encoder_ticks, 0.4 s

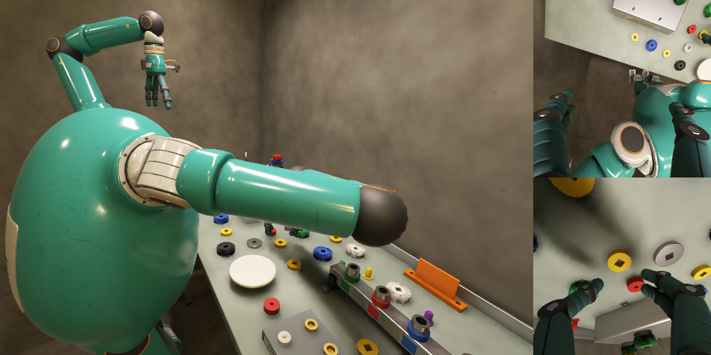R joints 65 71 -66 126 76 -57 -68, 396 -140 52, 18 38 -91, -75 65 12, 51, tips 0 -35 145, 12 34 146, -12 34 146. L joints 36 137 20 119 -25 102 -45, 189 266 427, 0 0 -100, 0 -100 0, 126, tips 0 75 145, 12 -74 147, -12 -74 147. Torso joints 481. Base. Camera -141 -648 489, 64 70 -33, 75 -66 3
2787,2852,1298,3480,2909,1397,1280,51,0,-35,145,12,34,146,-12,34,146,2455,3602,2279,3403,1764,3206,1539,126,0,75,145,12,-74,147,-12,-74,147,481,0,0,2048

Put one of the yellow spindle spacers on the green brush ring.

2777,2849,1275,3484,2864,1414,1327,52,0,-35,145,12,34,146,-12,34,146,2453,3602,2279,3403,1764,3206,1538,126,0,75,145,12,-74,147,-12,-74,147,481,0,0,2048
